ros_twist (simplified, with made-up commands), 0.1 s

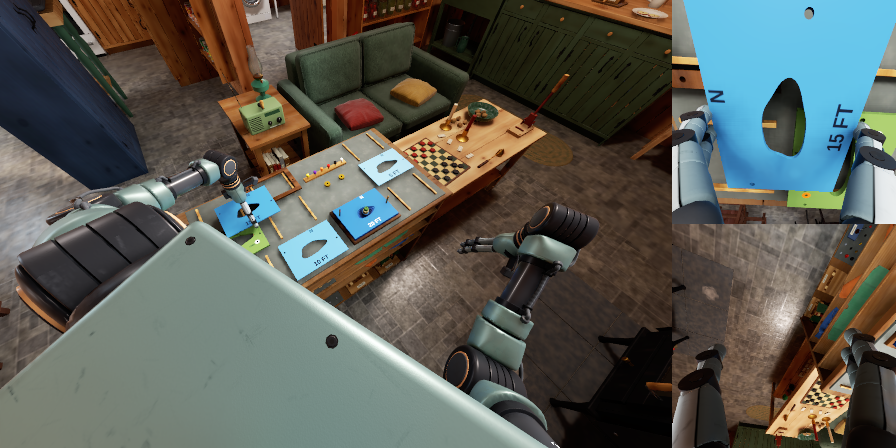R 544 -195 176, 16 0 -99, 0 100 0, 126, tips 0 -75 146, 12 74 147, -12 74 147. L 353 592 56, 1 1 -100, -41 -91 -1, 126, tips 0 83 141, 12 -81 142, -12 -81 142. Base. Head 32 58. Camera 111 39 757, 45 28 -85, 53 -85 0

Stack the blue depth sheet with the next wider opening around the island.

right_twist: {linear: {x: -0.011, y: 0.004, z: 0.007}, angular: {x: -0.01, y: -0.03, z: 0.00}}
right_gripper: {position: 0.126}
right_thumb: {thumb_x: 0.000, thumb_y: 0.000, thumb_z: 0.000}
right_index: {index_x: 0.000, index_y: 0.000, index_z: 0.000}
right_middle: {middle_x: 0.000, middle_y: 0.000, middle_z: 0.000}
left_twist: {linear: {x: -0.010, y: 0.003, z: 0.002}, angular: {x: 0.00, y: 0.00, z: 0.00}}
left_gripper: {position: 0.126}
left_thumb: {thumb_x: 0.000, thumb_y: 0.000, thumb_z: 0.000}
left_index: {index_x: 0.000, index_y: 0.000, index_z: 0.000}
left_middle: {middle_x: 0.000, middle_y: 0.000, middle_z: 0.000}
cmd_vel: {linear: {x: 0.065, y: -0.031}, angular: {z: 0.00}}
head: {pan: 0.00, tilt: 0.00}
